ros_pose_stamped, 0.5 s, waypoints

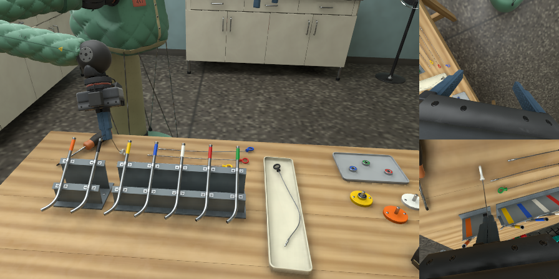R 711 -672 109, 42 -28 -86, 76 63 16, 0. L 813 -66 384, 0 0 -100, 0 100 0, 110. Camera 1365 -1078 568, -51 67 -54, 79 62 2
right_pose: {position: {x: 0.7108, y: -0.6720, z: 0.1089}, orientation: {x: 0.426, y: 0.865, z: -0.034, w: 0.261}}
right_gripper: {position: 0.0000}
left_pose: {position: {x: 0.8133, y: -0.0658, z: 0.3839}, orientation: {x: 0.000, y: -1.000, z: -0.001, w: 0.001}}
left_gripper: {position: 0.1100}

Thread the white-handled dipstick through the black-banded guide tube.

right_pose: {position: {x: 0.7166, y: -0.6795, z: 0.1215}, orientation: {x: 0.454, y: 0.882, z: 0.049, w: 0.114}}
left_pose: {position: {x: 0.8135, y: -0.0660, z: 0.3837}, orientation: {x: 0.000, y: -1.000, z: -0.001, w: 0.000}}
